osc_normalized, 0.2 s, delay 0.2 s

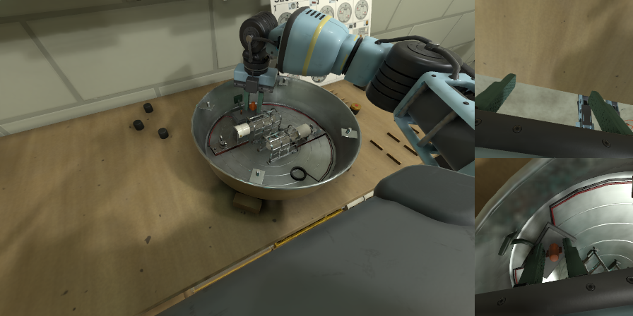R 628 -297 32, 0 0 -100, -68 -73 0, 28. L 342 412 149, 0 -1 -100, 0 -100 1, 110. Base. Head -26 52. Camera 193 -33 413, 56 -27 -78, -43 -90 0

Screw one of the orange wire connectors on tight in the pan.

[-0.002, 0.000, 0.002, 0.006, -0.001, 0.654, 0.49, 0.000, 0.000, 0.000, 0.000, 0.000, 0.000, -1.00, 0.000, 0.000, 0.000, 0.000, 0.000]
